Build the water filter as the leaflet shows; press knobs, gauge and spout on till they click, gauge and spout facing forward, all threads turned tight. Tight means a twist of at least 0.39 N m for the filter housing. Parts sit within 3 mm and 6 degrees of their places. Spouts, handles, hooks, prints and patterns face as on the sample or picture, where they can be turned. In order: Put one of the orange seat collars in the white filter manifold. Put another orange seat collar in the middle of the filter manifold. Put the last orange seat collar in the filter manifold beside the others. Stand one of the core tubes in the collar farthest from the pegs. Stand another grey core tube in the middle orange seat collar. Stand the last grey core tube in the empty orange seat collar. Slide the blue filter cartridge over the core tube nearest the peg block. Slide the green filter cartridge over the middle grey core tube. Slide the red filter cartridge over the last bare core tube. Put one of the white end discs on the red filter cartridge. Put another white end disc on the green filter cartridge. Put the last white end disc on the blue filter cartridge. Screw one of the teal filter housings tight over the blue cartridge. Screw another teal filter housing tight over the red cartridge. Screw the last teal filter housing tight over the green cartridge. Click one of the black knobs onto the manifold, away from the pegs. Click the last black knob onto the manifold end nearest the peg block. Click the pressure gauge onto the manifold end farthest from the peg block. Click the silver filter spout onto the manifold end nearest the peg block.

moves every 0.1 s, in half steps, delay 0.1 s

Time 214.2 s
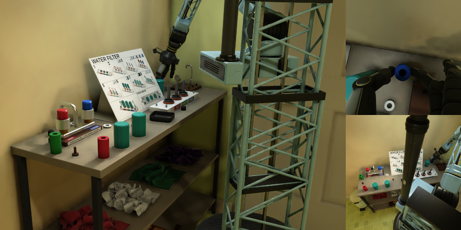C518 R487618799467593515534497594033t500468676i530605672m500525678r470607670e553459737

R550416465500462500500i500497501r500492504
R560426454498454500500i500501499r500492504
R562436447498448500500i500499500r500494503
R563442443498446500500i500496502r500496502
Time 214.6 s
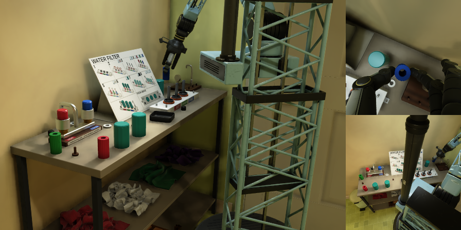C518 R497601790464593505506497600033t500468676i530603673m500525678r470598675e568447733

R561448439498444500500
R556452434498442500500
R548456429498442500500i500497501
R543458422496442500500
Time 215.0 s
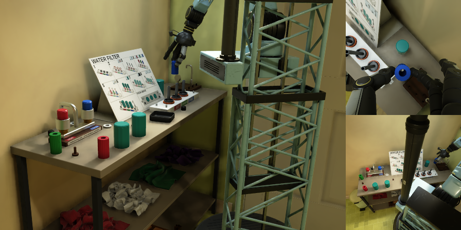C518 R509590776465593491465496594033t500468676i530599675m500525678r470595676e584438728

R538464416496444500500
R532472413498448500500i500498501
R526486414498456500500
R519502420498464498500
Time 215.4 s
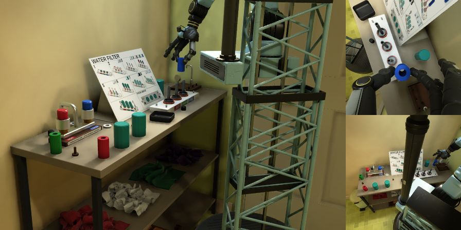C518 R516583758471593478432496573033t500468676i530596676m500525678r470595676e592432721

R513522437498472498500
R509536459498480500500
R504536478498488500500
R501528492498494500500
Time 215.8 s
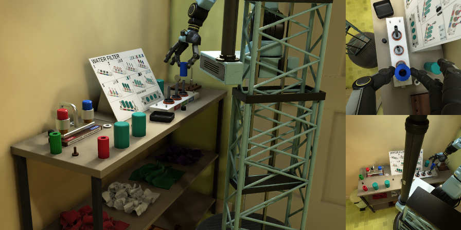C518 R519588746476593473420496559033t500468676i530595676m500525678r470595676e593431721

R500516496
R500508498
hold
hold
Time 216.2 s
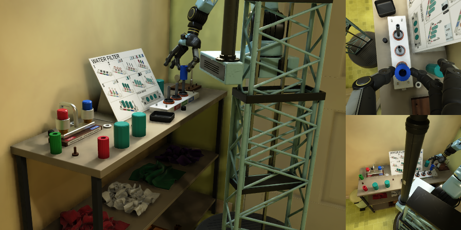C518 R519591746476593472419497558033t500468676i530595676m500525678r470595676e592434724

hold
R502504500
R504508500
R502510500
R502508500
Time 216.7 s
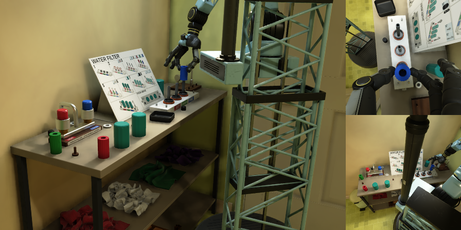C518 R519592746477593472419497558033t500468676i530595676m500525678r470595676e592434724

R500508500
R500510500
R500510500
R500508498
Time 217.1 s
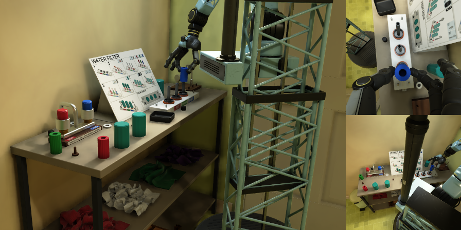C518 R519594746477593472419497558033t500468676i530595676m500525678r470595676e591436726

R500504498
hold
hold
R500510500
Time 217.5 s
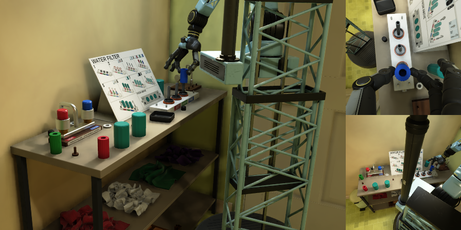C518 R519595746477593472419497558033t500468676i530595676m500525678r470595676e591436727

R500522500
R500532502
R500538502
R500544500
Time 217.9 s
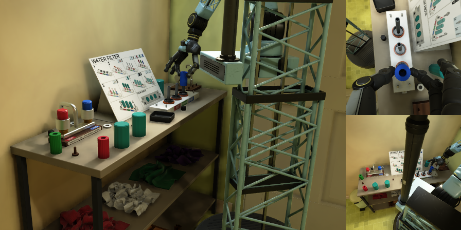C518 R519600746477593472419497558033t500468676i530595676m500525678r470595676e590439729

R500546502500500500500
R500546502
R500542502
R500534500
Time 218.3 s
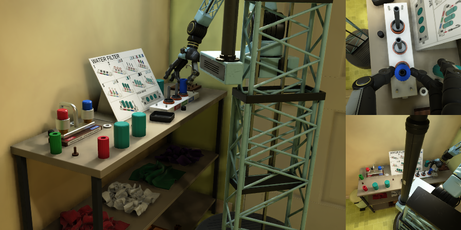C518 R519610746477593472419497558033t500468676i530595676m500525678r470595676e588446736

R500526500
hold
R500504500
hold
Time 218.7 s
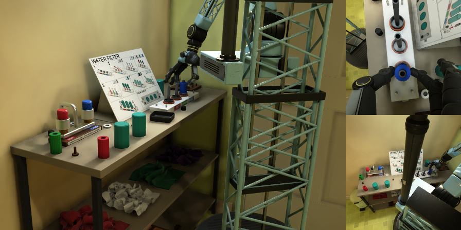C518 R519614746477593472419497558032t500469675i530595676m500524678r470595676e587449739

hold
Rt500506499m500491498
R500502498t500499500m500499500
R500500498m500501500
Rt500499500
Rt500499500
Rt500499500m500501500
R500498500t500495500i500502499m500505500r500502499
Rt500490500i500515492m500512500r500515492
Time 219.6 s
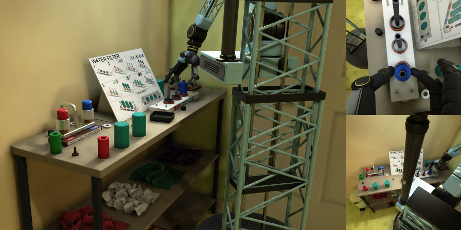C518 R519614746477593472419497558038t500466676i530595676m500527678r470595676e587449739

Rt500492500i500520488r500520489
Rt500496500i500520487m500506500r500520488
R500498500i500516489r500515489
R500488500t500497500i500511492m500503500r500510492
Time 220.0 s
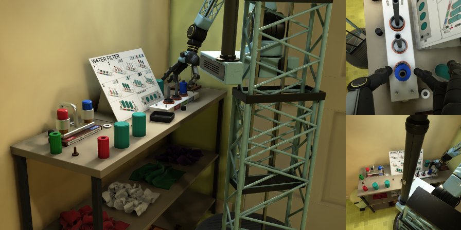C518 R519614746477593472419497558055t500459676i530615664m500538678r470616664e587449739

R498474496t500496500i500506495m500505500
R494450479500494500500t500497500r500505496
R487434456500488500500i500501498
R475444423502480498500i500504496m500501500
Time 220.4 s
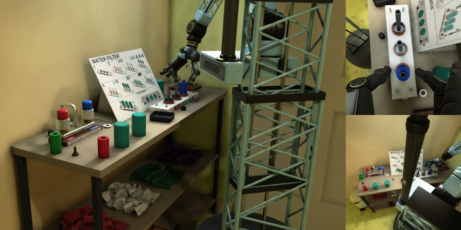C518 R518606743477593471417497556062t500456675i530621660m500542678r470623659e588445735

R464468393502472498500i500503497r500502498
R459486381502466498500i500503497
R459490381504462498500
R461490383504460498500i500503497r500503497
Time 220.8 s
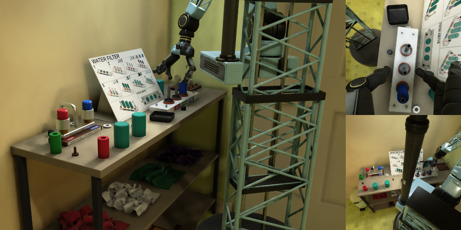C518 R510600721485594470407497537063t500456675i530619662m500542678r470623659e580436725

R459490383504458498500i500503497
R457492384504456498500i500503497
R457492386504454498500i500507494
R454492388506452501500
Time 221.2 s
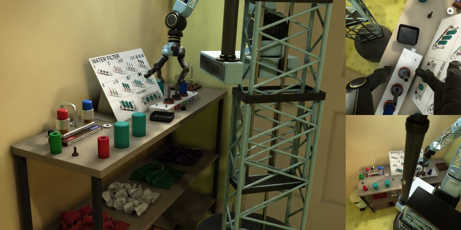C518 R501598696496595470400497505063t500456675i530617663m500542678r470623659e565432715

R454490390506452501500i500508493
R452490390506452501500i500503497
R450492392504450502500
R450492394504448502500
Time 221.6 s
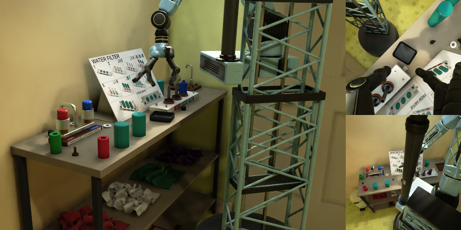C518 R491596672505597475405497469063t500456675i530625657m500542678r470623659e550431704

R449492396506448503500
R445490397506448505500
R443492397504448504500
R441492401503448506500
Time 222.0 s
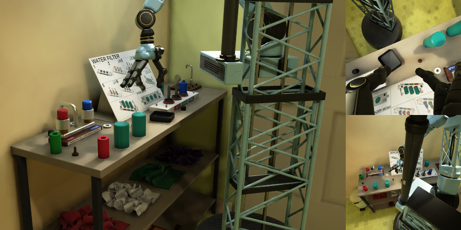C518 R479594650512598482424497435063t500456675i530625657m500542678r470623659e535432693

R439492400503448506500
R437490402503448506500
R436492404501448506500
R434492406501448508500
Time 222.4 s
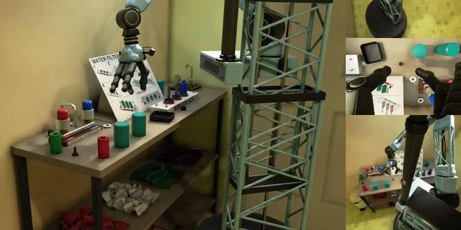C518 R466592630513599490455497411063t500456675i530625657m500542678r470623659e522437683

R432492406501450508500
R428490405501450508500
R426492407501450508500
R426492409499452508500
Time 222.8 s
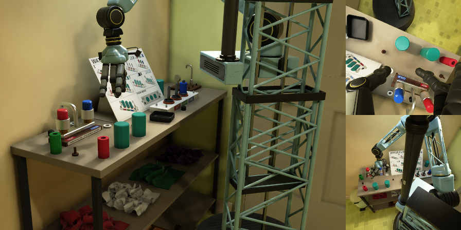C518 R453591612512599495487497401063t500456675i530625657m500542678r470623659e509445674

R424494409499452508500
R421496413499454508500
R420500410497454506500
R417506412497456506500
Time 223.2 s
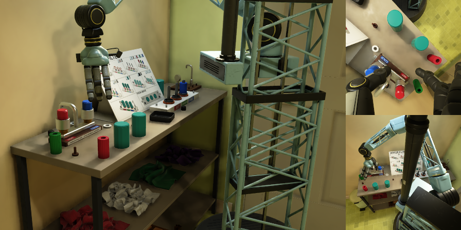C518 R433590591508600499528497404063t500456675i530625657m500542678r470623659e497457664

R417512414497460508500
R417522414497462508500
R421532419497466506500
R432546430497470506500
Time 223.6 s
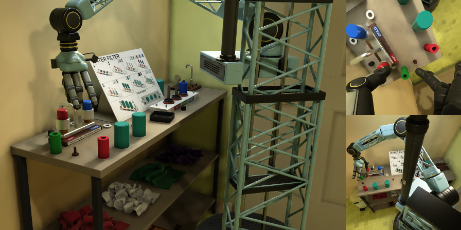C518 R417593575505600499553496415063t500456675i530625657m500542678r470623659e485473651

R444556443495476506500e467580454
R462558461497482506500e475568469
R476556479498486504500
R489546491498492504500
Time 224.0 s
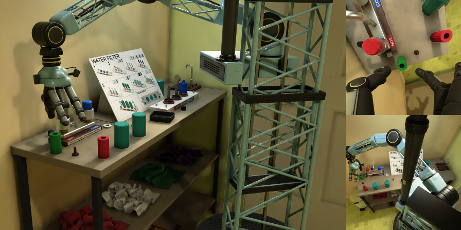C518 R404605562504600498569496427063t500456675i530625657m500542678r470623659e477490640

R496532498
R498516500
R500506500
hold
